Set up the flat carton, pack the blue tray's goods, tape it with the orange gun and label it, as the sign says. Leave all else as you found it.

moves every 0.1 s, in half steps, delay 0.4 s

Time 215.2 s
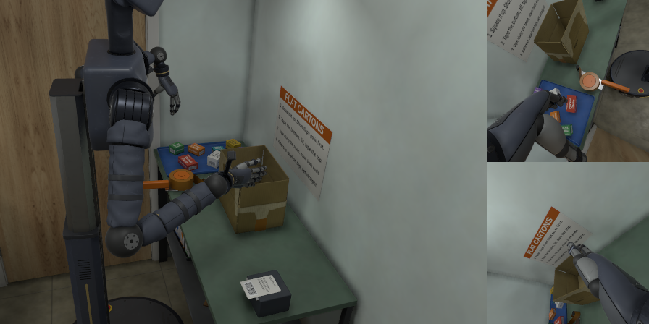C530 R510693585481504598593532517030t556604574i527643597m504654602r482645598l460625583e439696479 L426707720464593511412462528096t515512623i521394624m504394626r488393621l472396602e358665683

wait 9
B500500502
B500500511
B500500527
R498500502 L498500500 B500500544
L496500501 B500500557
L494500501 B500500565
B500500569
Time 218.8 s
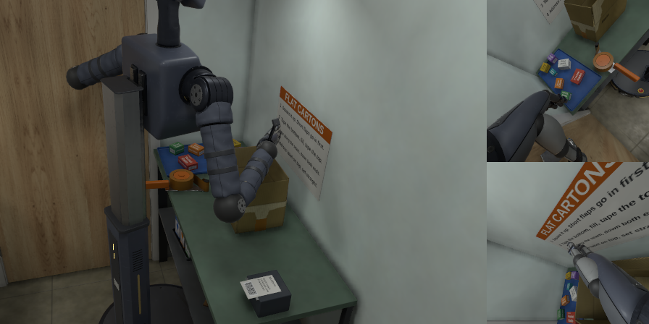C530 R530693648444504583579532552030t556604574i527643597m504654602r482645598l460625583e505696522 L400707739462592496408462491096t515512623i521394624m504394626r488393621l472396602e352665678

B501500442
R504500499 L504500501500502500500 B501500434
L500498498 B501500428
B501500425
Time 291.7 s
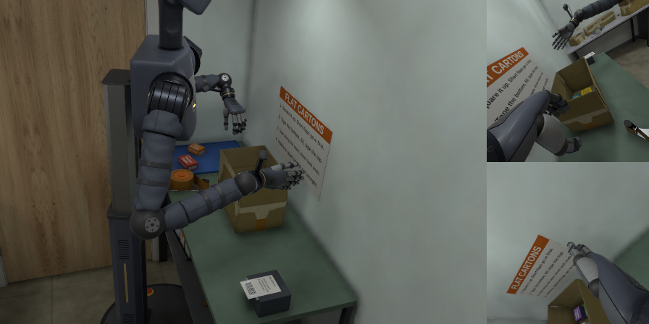C530 R543693586502504600595532497030t556604574i527643597m504654602r482645598l460625583e450696498 L503722704502598480445518582056t515488624i520417626m504418625r488417622l473415609e421681705

L448554569518490500500
L446556568521488502500
L446558566521488502500
L446558566521488502500
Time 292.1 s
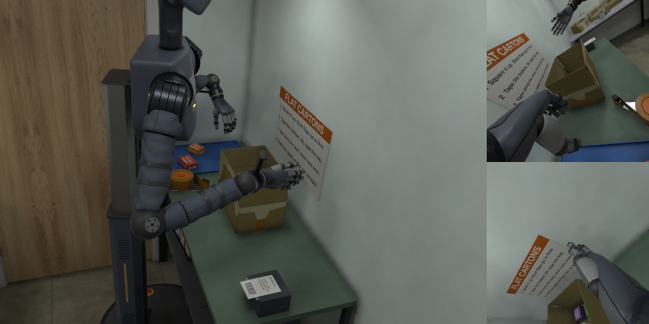C530 R543693586502504600595532497030t556604574i527643597m504654602r482645598l460625583e450696498 L492731722504599489438511578056t515488624i520417626m504418625r488417622l473415609e416679703

L448558565521488502500
L448556567521488502500
L448556567521488502500
L448558565521488502500
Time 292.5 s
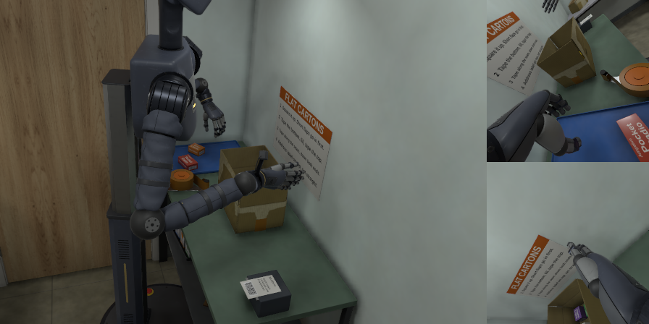C530 R543693586502504600595532497030t556604574i527643597m504654602r482645598l460625583e450696498 L481744737504600503432500573056t515488624i520417626m504418625r488417622l473415609e413679701

L448558565521488502500
L459544551516492501500
L480520524508496500500
hold
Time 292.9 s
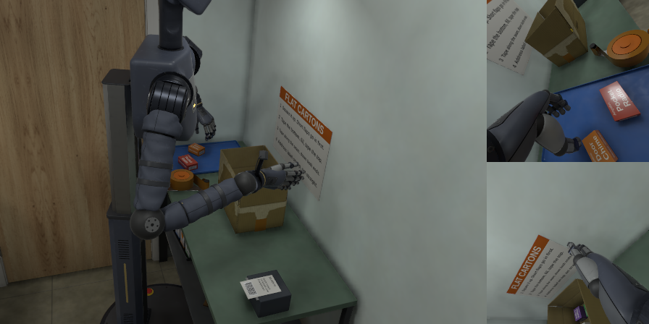C530 R543693586502504600595532497030t556604574i527643597m504654602r482645598l460625583e450696498 L469756752501598518425489566056t515488624i520417626m504418625r488417622l473415609e414680700

hold
hold
hold
L500510500t500505500i501496500m500495500r500496500l500496500
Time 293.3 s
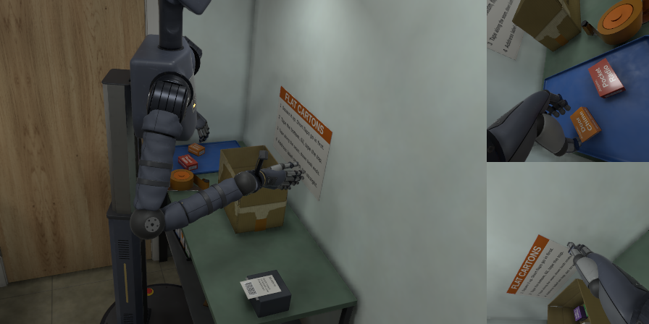C530 R543693587502504600595532497030t556604574i527643597m504654602r482645598l460625583e450696498 L462764761500596527422483560056t515488624i520417626m504418625r488417622l473415609e417682700

L500518502t500513500i501488500m500487500r500487500l500489497
L502522502t500517500i500483500m500483500r500485500l500486495
L502522500r500487500l500491496
L502522500l499493497
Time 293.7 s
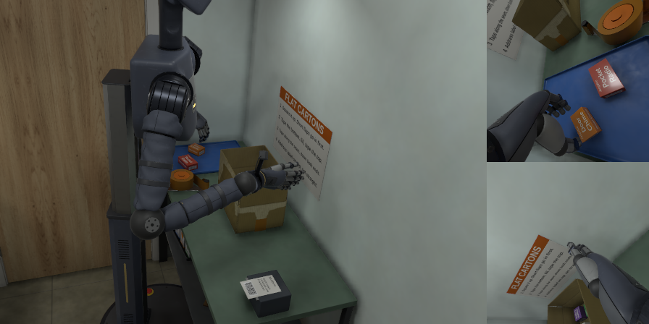C530 R543693586502504600595532497030t556604574i527643597m504654602r482645598l460625583e450696498 L462764761499596527422483560056t515488624i520417626m504418625r488417622l472415609e417682700

L500522500
L500522500
L500522500
L502522502
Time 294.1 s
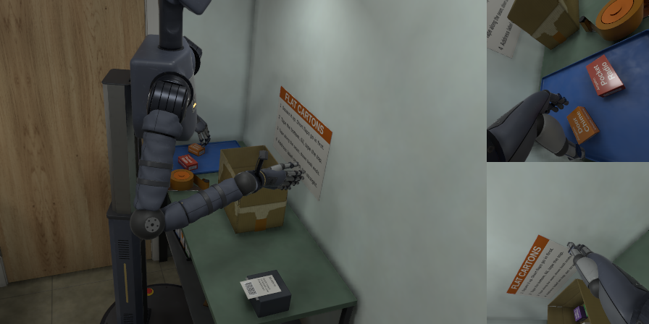C530 R543693586502504600595532497030t556604574i527643597m504654602r482645598l460625583e450696498 L462769761499596527422483560090t515505625i521400626m504401625r487401622l473403606e420684701

L502524500
L500534500
L500542500
L500528500
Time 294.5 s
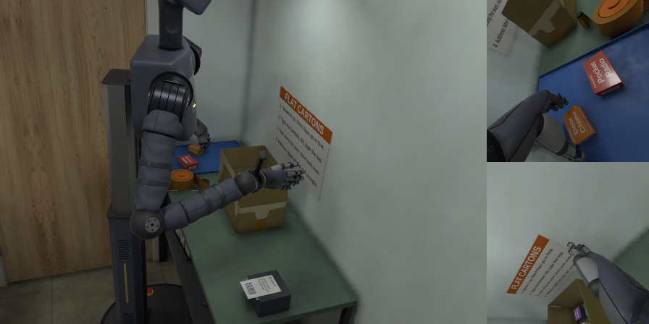C530 R543693586502504600595532497030t556604574i527643597m504654602r482645598l460625583e450696498 L462774761499596527422483560091t515506624i521400626m504401625r487400622l472400604e423685701

hold
L500500500
hold
Lt500496500i500504500m500505500r500503500l501503502
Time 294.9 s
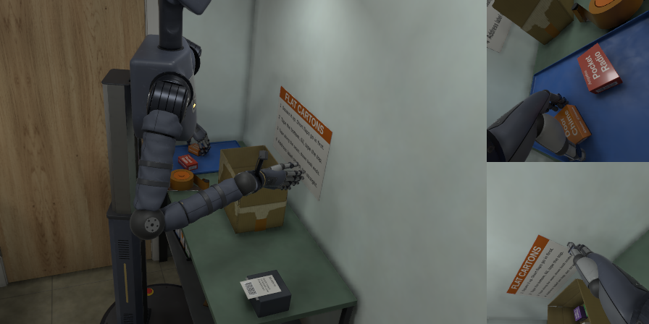C530 R543693586502504600595532497030t556604574i527643597m504654602r482645598l460625583e450696498 L463781761500596527422483560091t515506624i521400626m504400625r487400622l472400604e429687703

Lt500495500r500504500
Li500504500m500505500
Lt500496500i500503500m500505500r500504500l500501501
Lt499495500i500504500m500505500r500504500
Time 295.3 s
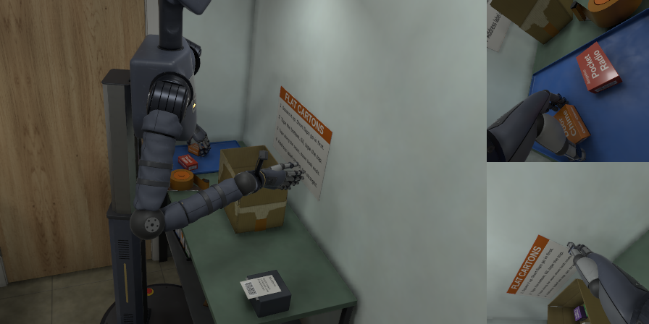C530 R543693586502504600595532497030t556604574i527643597m504654602r482645598l460625583e450696498 L463781761499596527422483560091t515506624i521400626m504401625r487400622l472400605e430688703

Lm500505500r500504500l500502501
Lt500496500i500503500m500505500r500504500l500505502
Lt500496500i500503500m500505500r500504500l500505502
Lt500496500i500503500m500505500r500504500
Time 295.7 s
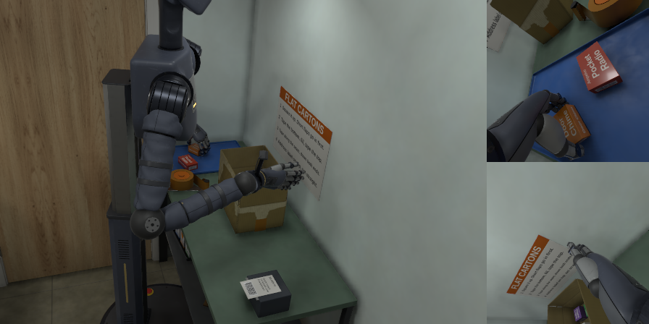C530 R543693587502504600595532497030t556604574i527643597m504654602r482645598l460625583e450696498 L463781761499596527422483560079t515500625i521405626m504407625r488405622l472403606e430688703

Lt500501500i501503500m501500500r500504500l500506501
Li501503500r500504500l500506501
Li500504500m500499500r500505500l500505500
Li500504500r500505500l500504500
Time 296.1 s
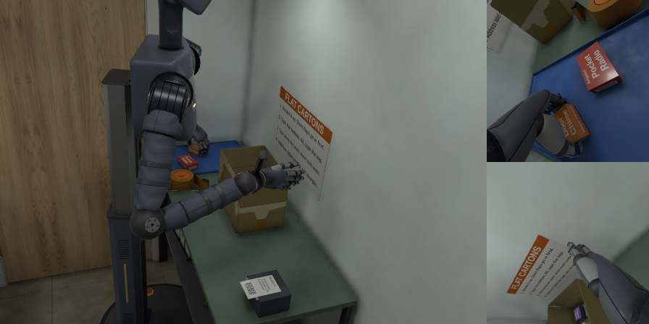C530 R543693586502504600595532497030t556604574i527643597m504654602r482645598l460625583e450696498 L463781761499596527422483560070t515496624i520409626m504412625r488410622l472408608e430688703

Lt500497500i499500500m500501500r500502500l500500499
Lt500490500i500501500m500502500l500499500
Lt500484500i500504500m500504500
L500498500t500484500i500507500
L500486500t500485500i500509500m500506500l500502500
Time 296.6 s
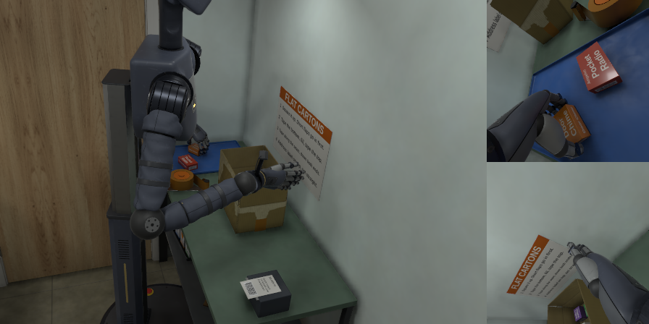C530 R543693586502504600595532497030t556604574i527643597m504654602r482645598l460625583e450696498 L463781761499596527422483560071t515498624i521413626m504412625r488415622l473416609e430688703

L500472500i500510500r500503500
L498458500
L500448500
L500436498t499486500i500509500
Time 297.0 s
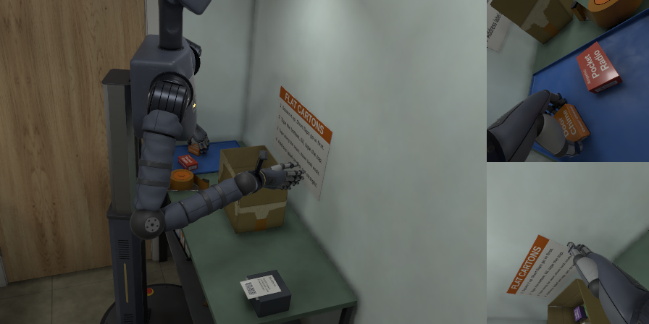C530 R543693586502504600595532497030t556604574i527643597m504654602r482645598l460625583e450696498 L463781761499596527422483560067t515494624i521412626m504413625r487414622l473415609e430688703

L500434498
L500456500
hold
hold
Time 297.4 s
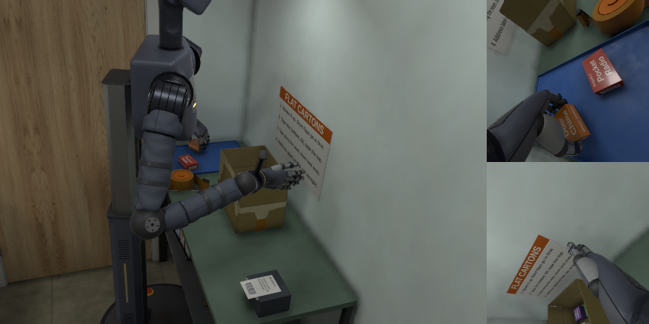C530 R543693587502504600595532497030t556604574i527643597m504654602r482645598l460625583e450696498 L463773761499596527422483560066t516495625i521413626m504413626r487415622l473417609e423685701

hold
L523474473495504497500
L549448446491510494500
L558438434489512494500
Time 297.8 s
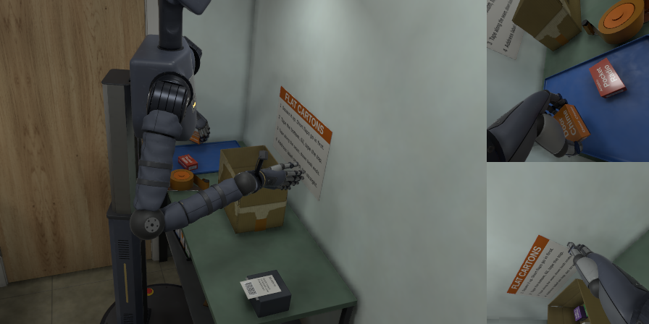C530 R543693586502504600595532497030t556604574i527643597m504654602r482645598l460625583e450696498 L463764761499596527422483560067t515495625i521413626m504414626r487415622l472417609e417682700

L558440434487510494500
L561442435486510492500
L559442438486512492500
L559442438486512492500e497492505
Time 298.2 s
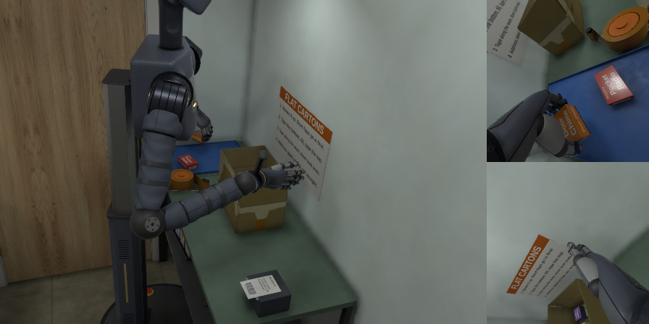C530 R543693587502504600595532497030t556604574i527643597m504654602r482645598l460625583e450696498 L468759756502597524424486564067t515495625i521413626m504414626r487415622l472417609e415682699

L559442438487512494500
L559442436487512494500
L561440435488510492500
L560442433488510492500
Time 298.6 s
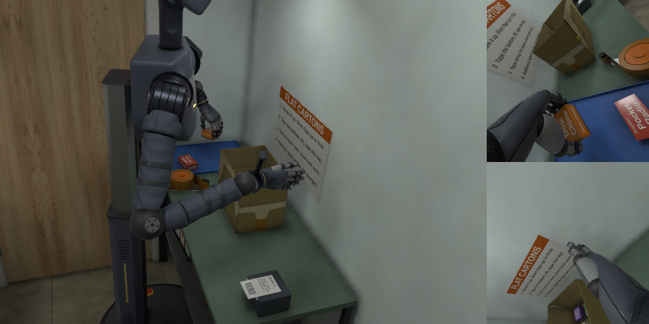C530 R543693586502504600595532497030t556604574i527643597m504654602r482645598l460625583e450696498 L481746741509599514429496570067t515495625i521413626m504414626r487415622l472417609e412681697

L558446432491512494500
L557452428493512495500
L556456424495512497500
L555460418500514498500
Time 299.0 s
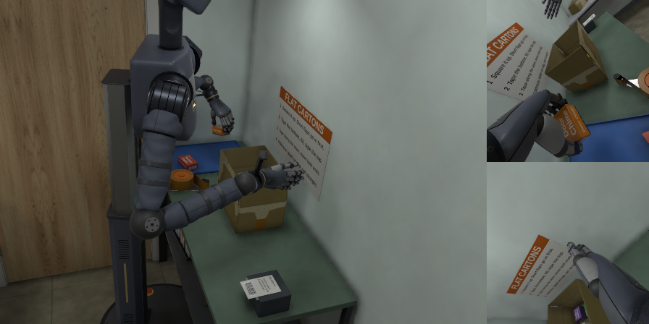C530 R543693586502504600595532497030t556604574i527643597m504654602r482645598l460625583e450696498 L494733727514599504435506576067t515495625i521413626m504414626r487415622l472417609e413680699

L555466414504514497500
L551474408506514499500
L549480405510514500500
L544484404513514502500
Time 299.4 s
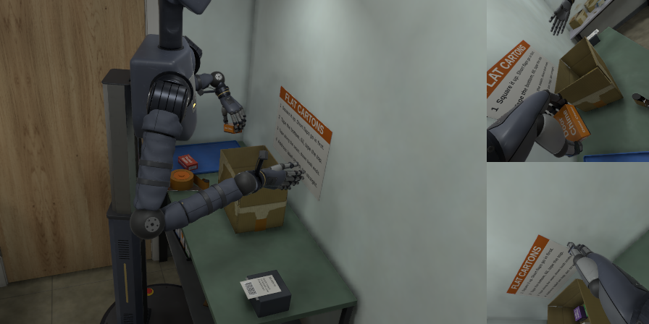C530 R543693587502504600595532497030t556604574i527643597m504654602r482645598l460625583e450696498 L507722711517599498443512581067t515495625i521413626m504414626r487415622l472417609e417682701

L544488402515514503500
L544492400517514503500e578514522
L542496400519514502500e590522511
L542506400519516502500e597528495
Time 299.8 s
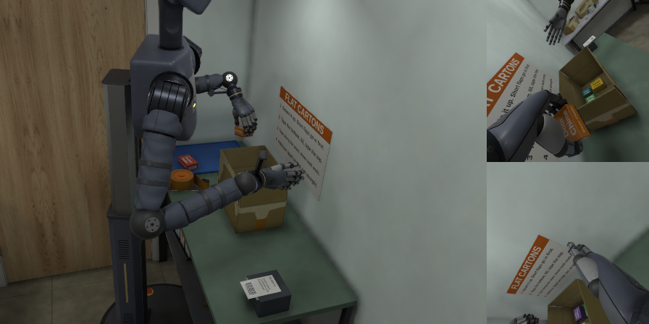C530 R543693586502504600595532497030t556604574i527643597m504654602r482645598l460625583e450696498 L518716692517599501452507587067t515495625i521413626m504414626r487415622l472417609e425683705

L539520405517514503500e595534477
L531550421513512502500
L521576441509508502500
L510596467504504501500
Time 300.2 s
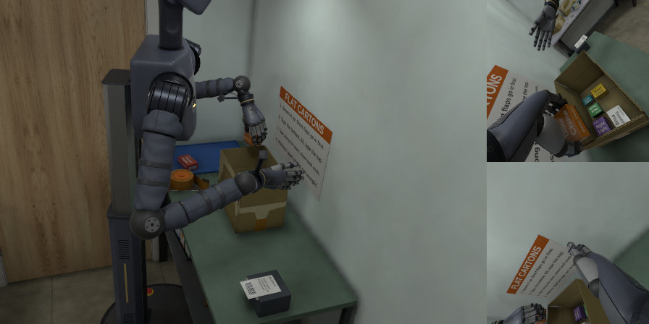C530 R543693587502504600595532497030t556604574i527643597m504654602r482645598l460625583e450696498 L527715671515598513461494592067t515495625i521413626m504414626r487415622l472417609e441686709

L504604489
L500608500500502498500e475516474
L502606502e481516473
L511600502e495516474
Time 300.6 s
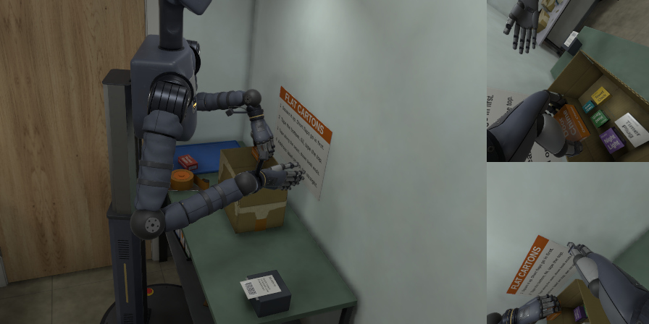C530 R543693586502504600595532497030t556604574i527643597m504654602r482645598l460625583e450696498 L535725654514596522469483594067t515495625i521413626m504414626r487415622l472417609e456693703

L515590505e506514476
L513572506
L505556503
L500548502
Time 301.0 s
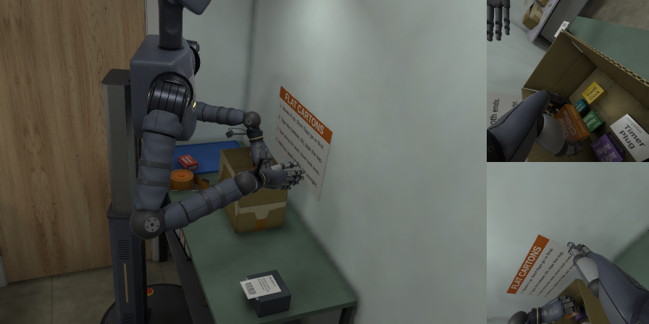C530 R542693587502504600595532497030t556604574i527643597m504654602r482645598l460625583e450696498 L536747653515596523471482594067t515495625i521413626m504414626r487415622l472417609e453697697

L500542500
L500524498
hold
hold
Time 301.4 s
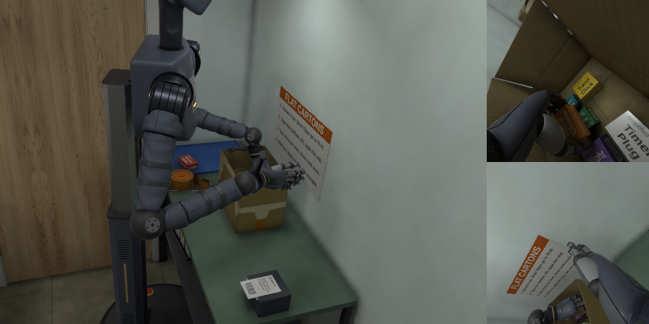C530 R543693586502504600595532497030t556604574i527643597m504654602r482645598l460625583e450696498 L538764654515596523471482594067t515495625i521413626m504414626r487415622l472417609e454699693

hold
hold
hold
hold
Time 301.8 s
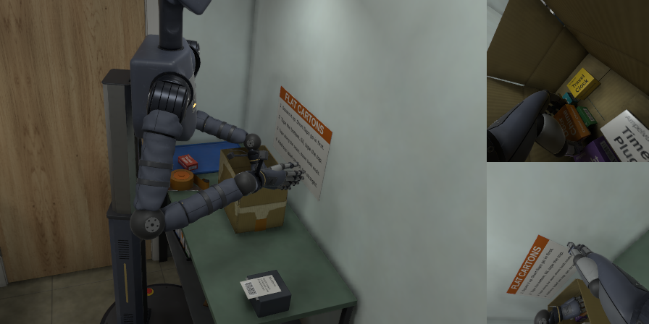C530 R543693586502504600595532497030t556604574i527643597m504654602r482645598l460625583e450696498 L538770653515596523471483594067t515495625i521413626m504414626r487415622l472417609e455700691

hold
L498498500
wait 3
Lt499492500i500504500m500503499r500501500
Lt501500500i500501500m500501500r500501500
Lt500502500i500498500m500498500r500498500l500498500
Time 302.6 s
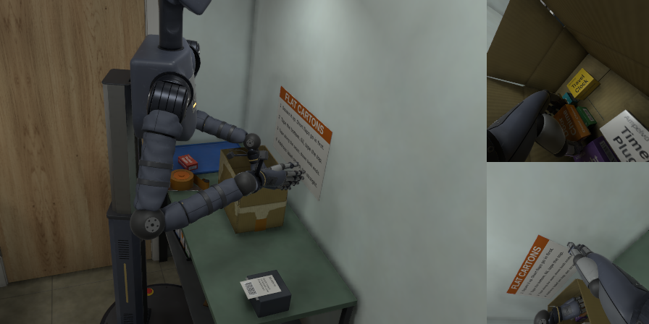C530 R543693586502504600595532497030t556604574i527643597m504654602r482645598l460625583e450696498 L538770654515596523471483594067t515495625i521413626m504414626r487415622l472417609e455700692

Lt500502500i500497500m500497500r500497500l500497500
Lt500503500i500496500m500496500r500495500l500497500
Lt500504500i500496500m500494500r500492500l500493499
Lt500503500l500491498
Lt500501500i500498500
hold
L500498500
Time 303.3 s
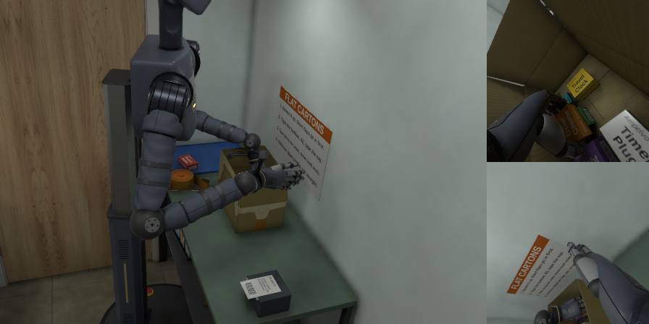C530 R543693586502504600595532497030t556604574i527643597m504654602r482645598l460625583e450696498 L538770654515596523471483594073t515498624i521410626m504411625r487412622l472414609e455700692

L500484500i500499500
L500460500
L496436499
L489420496e489490518
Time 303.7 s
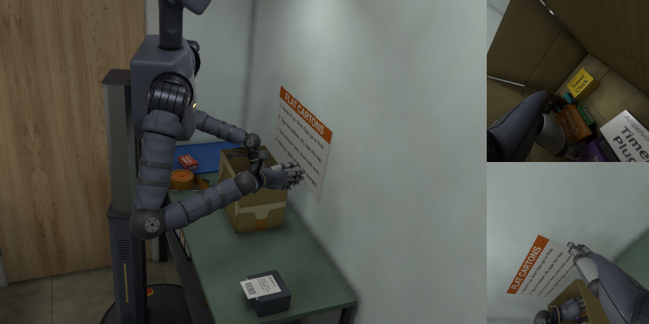C530 R543693586502504600595532497030t556604574i527643597m504654602r482645598l460625583e450696498 L538770654515596523471483594079t515501624i521407626m504406626r487406622l472405607e455700692

L485408497e489488518
L487400496
L491396498
L498396498
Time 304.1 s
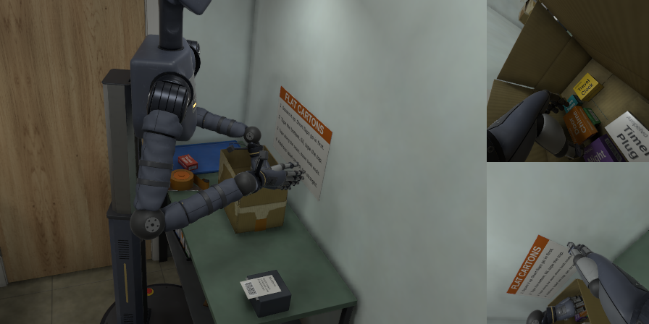C530 R543693586502504600595532497030t556604574i527643597m504654602r482645598l460625583e450696498 L537759653515596523471483594080t515501624i521406626m504406626r487406622l472405607e454699694

L496398511496494503500e516486521
L491402526493488503500e503482524
L482420544490482502500e481478528
L475446562486474503500
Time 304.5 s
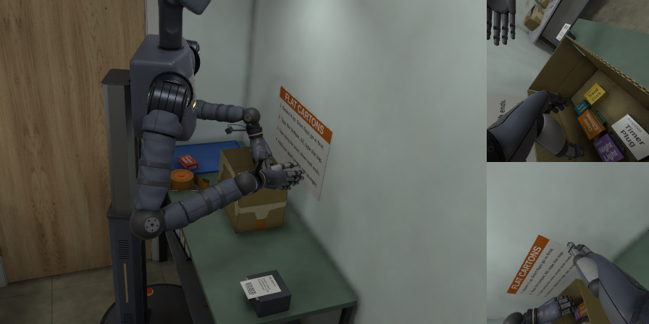C530 R543693586502504600595532497030t556604574i527643597m504654602r482645598l460625583e450696498 L535738653516596523470483594080t515501624i521406626m504406626r487406622l472405607e453696699

L471472571482468503500
L472490575482468503500
L471500573482468503500e425486492
L471504573482468503500e431492483
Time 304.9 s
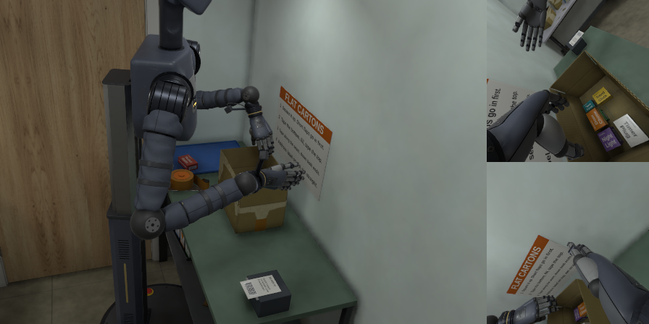C530 R543693586502504600595532497030t556604574i527643597m504654602r482645598l460625583e450696498 L532719659512598518461488591080t515501624i521406626m504406626r487406622l472405607e453692705

L471506573482468503500e437494480
L471506573482468503500e445494478
L469506571485468505500e450496475
L465510570487468505500
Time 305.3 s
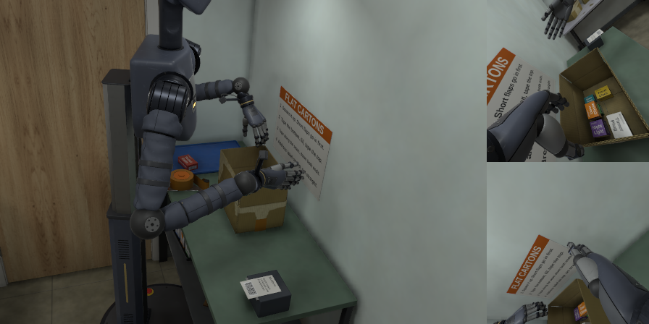C530 R543693587502504600595532497030t556604574i527643597m504654602r482645598l460625583e450696498 L526716675507600506440499580080t515501624i521406626m504406626r487406622l472405607e437687707

L462514568487468505500
L460516565487466505500
L457520561489466506500
L452526558493466505500
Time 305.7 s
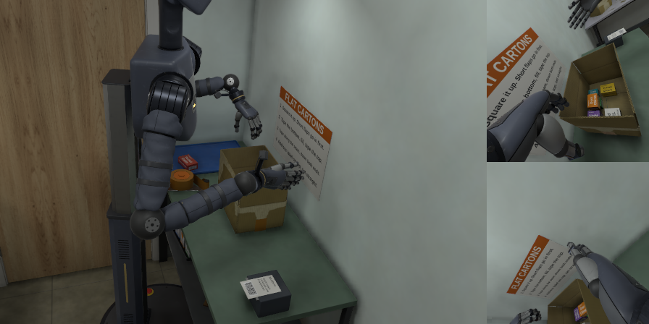C530 R543693586502504600595532497030t556604574i527643597m504654602r482645598l460625583e450696498 L519718690504600495423507563080t515501624i521406626m504406626r487406622l472405607e425686702

L449530553495464507500
L444536550496464509500
L441540544498466509500
L438546539500466510500
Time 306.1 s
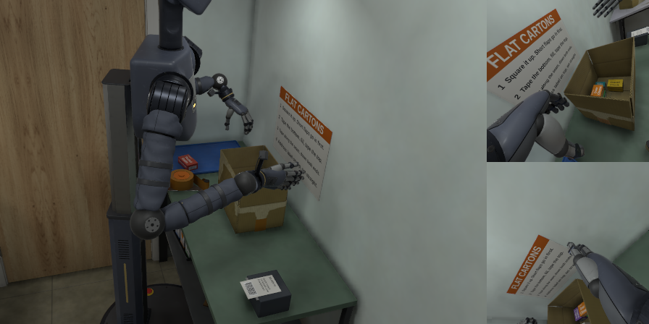C530 R543693586502504600595532497030t556604574i527643597m504654602r482645598l460625583e450696498 L510721703503599486409509541080t515501624i521406626m504406626r487406622l472405607e416685695

L436550535504464509500
L432554529506466511500
L430554528507466513500
L430556526507466513500
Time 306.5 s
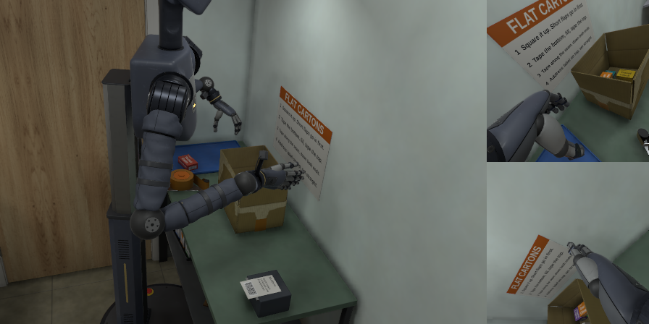C530 R543693586502504600595532497030t556604574i527643597m504654602r482645598l460625583e450696498 L497730714502599483401504515080t515501624i521406626m504406626r487406622l472405607e408685687

L432556526506466511500e490506449
L432556526506466511500e495508452
L432556528505466513500e498508460
L430556528505466513500
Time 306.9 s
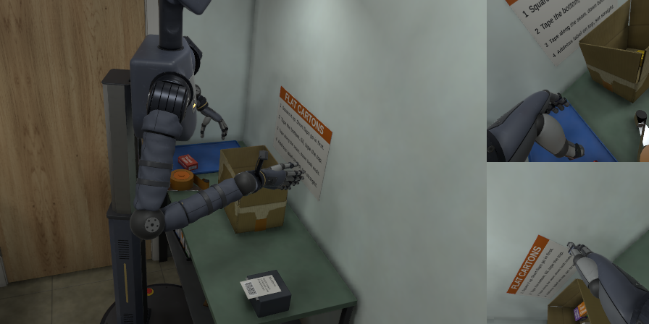C530 R543693586502504600595532497030t556604574i527643597m504654602r482645598l460625583e450696498 L483741721497599487401495489080t515501624i521406626m504406626r487406622l472405607e402684676

L432556528507466513500
L432556528507466513500
L447544521506474509500
L475520509
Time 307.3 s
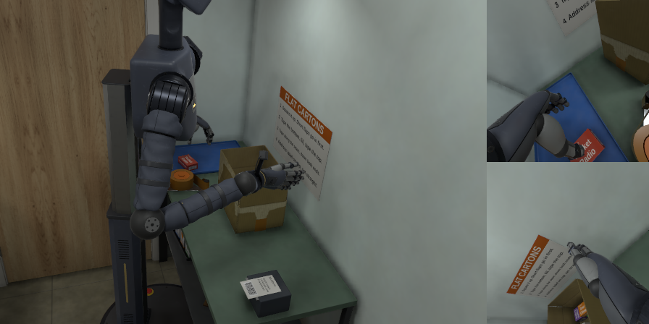C530 R543693586502504600595532497030t556604574i527643597m504654602r482645598l460625583e450696498 L467754726491599489408488464080t515501624i521406626m504406626r487406622l472405607e400685666

L494504501
hold
hold
L500522500
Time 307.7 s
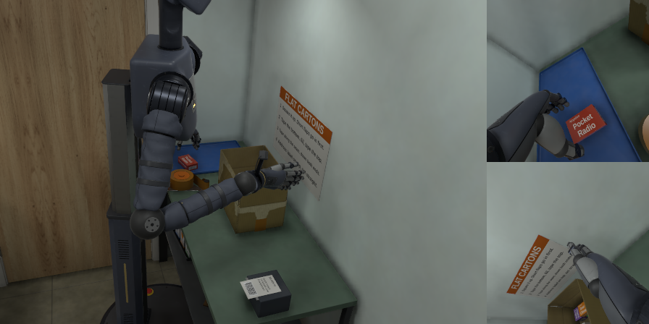C530 R543693586502504600595532497030t556604574i527643597m504654602r482645598l460625583e450696498 L454764731486599490419483445080t515501624i521406626m504406626r487406622l472405607e402687661

L498546500
L498556502
L498556502500498500500
L500554502
L500548500
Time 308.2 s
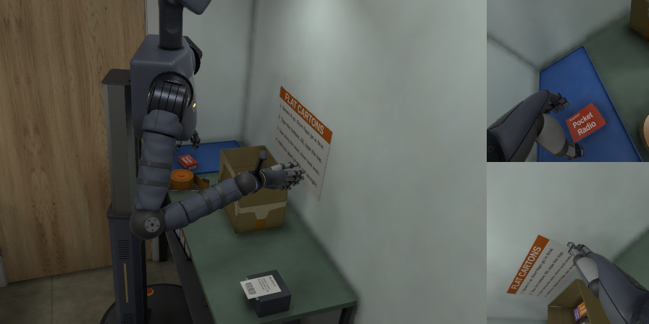C530 R543693586502504600595532497030t556604574i527643597m504654602r482645598l460625583e450696498 L454766731486599490418483445080t515501624i521406626m504406626r487406622l472405607e402688660

L500528498
hold
L500500500
hold
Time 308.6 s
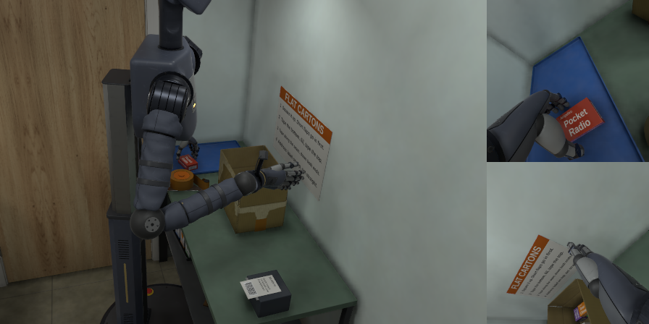C530 R543693586502504600595532497030t556604574i527643597m504654602r482645598l460625583e450696498 L454778732486599490419483444080t515501624i521406626m504406626r487406622l472405607e406691662

Lt500496500i500503500m500504500r500503499l500504501
Lt500495500m500505500l500504502
Lt500495500i500503500r500504500
Lt500495500i500503500m500505500r500505500l500508501
Lt500495500i500503500m500505500r500506500
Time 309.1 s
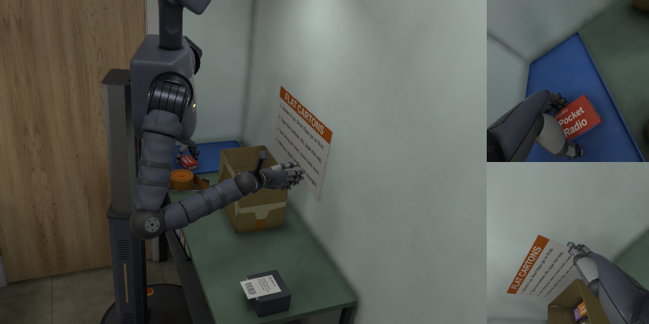C530 R543693586502504600595532497030t556604574i527643597m504654602r482645598l460625583e450696498 L454782732486599490419483444080t515501624i521406626m504406626r487406622l472405607e408692663

Lt500495500i500503500m500505500r500505500
Lt500496500i500503500m500505500r500505500l500505500
Lt500496500i500504500m500505500r500505500l500505500
Lt500496500m500505500r500505500l500505500
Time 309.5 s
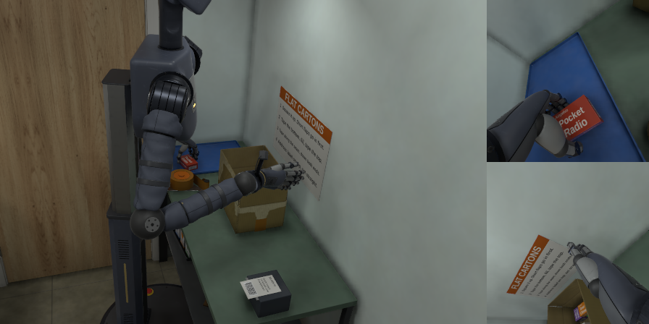C530 R543693586502504600595532497030t556604574i527643597m504654602r482645598l460625583e450696498 L454782732486599490419483444070t515495624i521410626m504411626r487410622l472411609e408692663

Lt499500500i500504500m500501500r500505500l500505500
Li500504500r500505500l500505500
Li500504500r501500500l500505500
Li500504500r500499500l500505500
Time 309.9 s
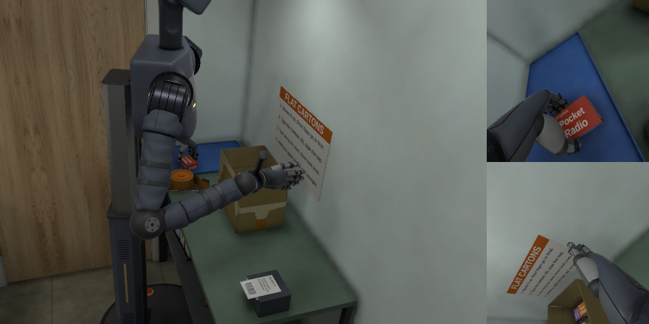C530 R543693586502504600595532497030t556604574i527643597m504654602r482645598l460625583e450696498 L454781732486599490419483444060t515490624i521414626m504417626r487417621l472419609e408692663

Lt500499500i500505500l500505500
Lt500497500i500501500m500501500l500495500
Lt501491499i500503499m500503499r500501500
Lt501485499i500505499m500504499r500502500
